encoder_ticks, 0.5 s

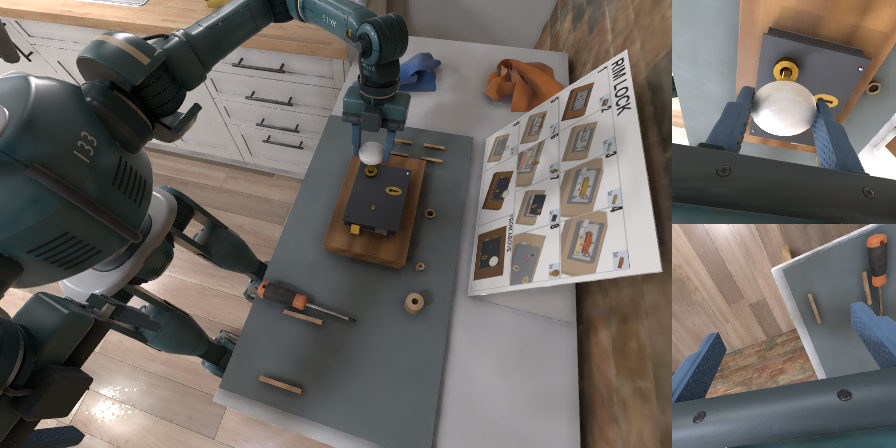R joints 109 41 -70 116 -61 111 -97, 329 -145 296, 0 1 -100, 0 100 1, 110. L joints 101 76 -92 105 -76 90 130, 417 357 149, 3 -20 -98, 99 17 0, 51. Torso joints 382. Base. Camera 577 -42 656, -27 39 -88, 89 44 -7
3291,2516,1254,3370,1357,3310,948,110,3193,2918,1000,3247,1179,3072,3523,51,382,0,0,2048

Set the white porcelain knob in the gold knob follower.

3291,2516,1254,3370,1357,3310,948,110,3183,2924,996,3254,1172,3059,3527,41,382,0,0,2048
